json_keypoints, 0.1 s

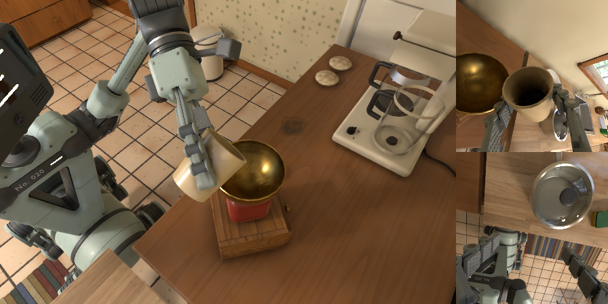R 467 -215 1115, 0 0 -100, 0 -100 0, 116. L 604 149 1202, 70 -40 -58, 28 -60 75, 63. Camera 765 -1 1537, -39 46 -80, 78 63 -2
{"right": {"points": [466.9, -215.0, 1235.0, 466.9, -146.9, 1115.1, 467.0, -282.9, 1115.0]}, "left": {"points": [520.0, 198.1, 1272.5, 615.9, 124.6, 1233.5, 592.9, 174.3, 1171.3]}}

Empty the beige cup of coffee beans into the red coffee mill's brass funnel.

{"right": {"points": [466.9, -215.0, 1235.0, 466.9, -147.0, 1115.0, 466.9, -283.0, 1115.0]}, "left": {"points": [521.7, 210.3, 1268.6, 613.9, 134.8, 1231.6, 592.7, 167.5, 1175.2]}}
